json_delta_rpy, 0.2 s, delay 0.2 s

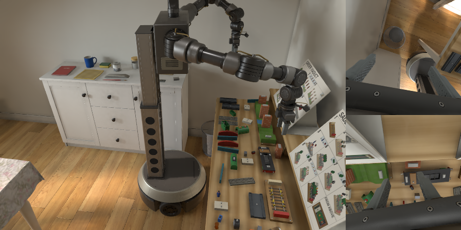R 606 -404 957, 0 1 -100, 4 -100 -1, 56. L 482 440 1059, 0 0 -100, 0 -100 0, 110. Base. Camera 137 -1453 1716, -6 84 -54, 100 6 -3

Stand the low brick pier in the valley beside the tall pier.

{"right": {"position": {"x": 0.5, "y": -4.0, "z": -13.0}, "rotation": {"roll": 0.4, "pitch": 0.0, "yaw": -1.2}}}
